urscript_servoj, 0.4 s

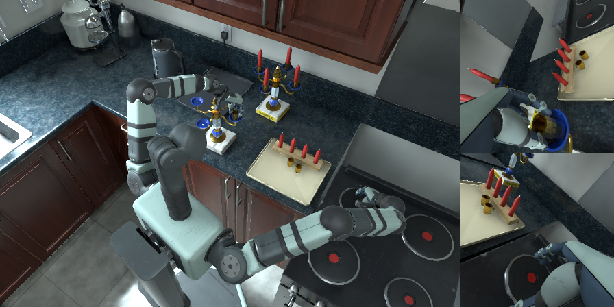R joints 130 29 -21 65 -51 -38 -16, 580 -365 150, -11 23 -97, 90 44 0, 74, tips 12 -4 104, 20 83 105, 5 83 105, -8 34 55. L joints 157 22 5 97 -1 -31 -40, 554 230 243, -1 0 -100, -86 51 1, 7, tips -3 -24 105, 27 -51 106, 5 -37 58, -8 -35 53. Torso joints 768. Base. Camera -175 -429 1212, 45 43 -78, 68 -74 -1
servoj([2.2648, 0.5036, -0.3666, 1.1353, -0.8886, -0.6574, -0.2831]) # right
rq_move(20) # right
set_thumb([0.012, -0.004, 0.104]) # right
set_index([0.020, 0.083, 0.105]) # right
set_middle([0.005, 0.083, 0.105]) # right
set_ring([-0.008, 0.034, 0.055]) # right
servoj([2.7466, 0.3809, 0.0904, 1.7008, -0.0138, -0.5326, -0.6919]) # left
rq_move(232) # left
set_thumb([-0.003, -0.024, 0.105]) # left
set_index([0.027, -0.051, 0.106]) # left
set_middle([0.005, -0.037, 0.058]) # left
set_ring([-0.008, -0.035, 0.053]) # left
set_torso([0.768])
set_base([0.000, 0.000, 0.0000])

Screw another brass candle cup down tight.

servoj([2.2672, 0.5031, -0.3687, 1.1385, -0.8891, -0.6562, -0.2842]) # right
set_thumb([0.012, -0.005, 0.105]) # right
set_index([0.020, 0.082, 0.105]) # right
servoj([2.7477, 0.3816, 0.0902, 1.7023, -0.0145, -0.5320, -0.6929]) # left
rq_move(191) # left
set_thumb([0.011, -0.016, 0.105]) # left
set_index([0.014, -0.061, 0.106]) # left
set_base([0.000, 0.000, 0.0001])
